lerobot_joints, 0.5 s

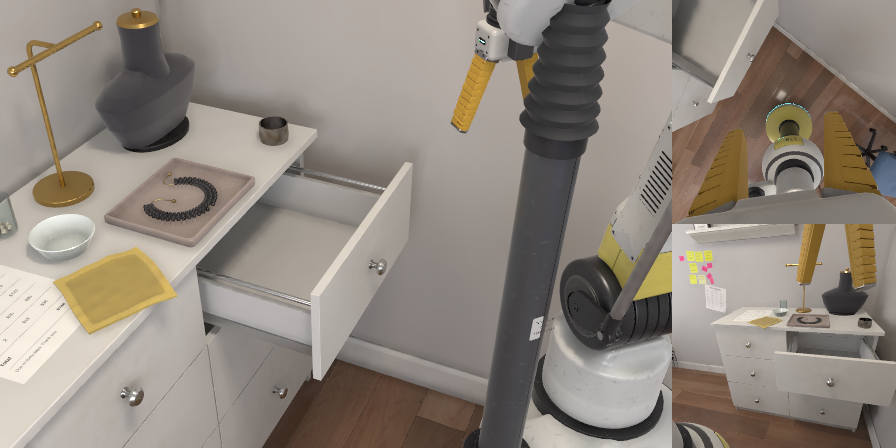R joints 3 -12 97 0 90 -4, 393 -21 1089, 0 0 -100, 1 -100 0, 108. Torso joints 27. Camera -542 606 1680, 76 -29 -58, -36 -93 -1
{"j1.pos": 3.2, "j2.pos": -12.2, "j3.pos": 96.8, "j4.pos": -0.2, "j5.pos": 90.0, "j6.pos": -3.6, "grip.pos": 97, "t1.pos": 26.6}

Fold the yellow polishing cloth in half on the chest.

{"j1.pos": -12.0, "j2.pos": -5.6, "j3.pos": 101.9, "j4.pos": 0.1, "j5.pos": 90.3, "j6.pos": 8.4, "grip.pos": 80, "t1.pos": 26.6}
